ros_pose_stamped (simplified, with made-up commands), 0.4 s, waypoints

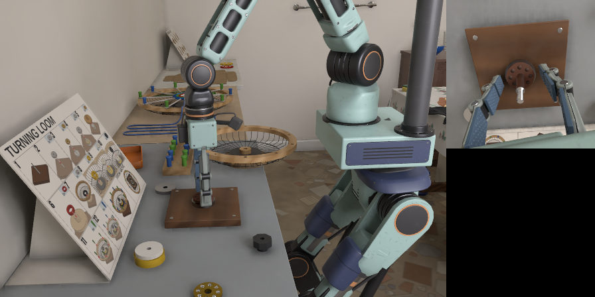R 427 177 51, 1 0 -100, -18 98 0, 68. Base. Camera 384 1102 487, -1 -94 -34, -100 2 -3
pose: {position: {x: 0.4273, y: 0.1775, z: 0.0512}, orientation: {x: -0.088, y: 0.996, z: -0.001, w: 0.004}}
gripper: {position: 0.0685}
base: {forward: 0.0000, left: 0.0000, turn_left: 0.000}

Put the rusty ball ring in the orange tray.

pose: {position: {x: 0.4281, y: 0.1768, z: 0.0515}, orientation: {x: -0.088, y: 0.996, z: -0.001, w: 0.004}}
gripper: {position: 0.0405}
base: {forward: 0.0001, left: 0.0008, turn_left: 0.000}
